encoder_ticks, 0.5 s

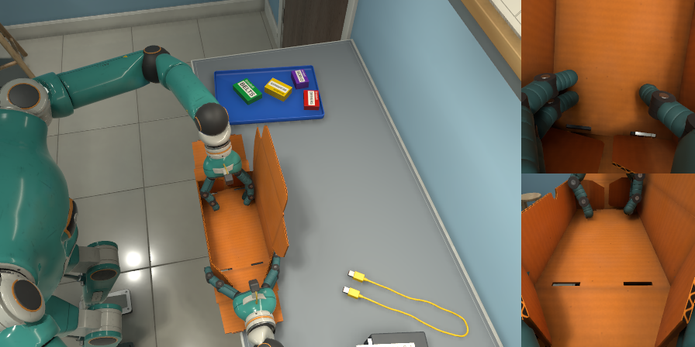R joints 56 60 -13 89 132 -73 14, 529 -168 29, -2 97 -25, 100 3 3, 126, tips 0 -83 138, 12 74 144, -12 70 147. L joints 105 50 -56 102 -93 81 -104, 527 -1 24, 8 -37 -93, -100 -5 -6, 59, tips 0 39 145, 12 -37 146, -12 -37 147. Torso joints 313. Base. Camera 467 -567 991, 13 54 -83, 98 -21 1
2684,2732,1903,3066,3547,1214,2210,126,0,-83,138,12,74,144,-12,70,147,3240,2615,1413,3206,993,2969,864,59,0,39,145,12,-37,146,-12,-37,147,313,0,0,2048

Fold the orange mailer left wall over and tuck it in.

2689,2741,1903,3072,3549,1216,2231,120,0,-48,150,12,61,148,-12,27,148,3235,2614,1408,3208,983,2964,868,59,0,39,147,12,-36,147,-12,-37,146,313,0,0,2048
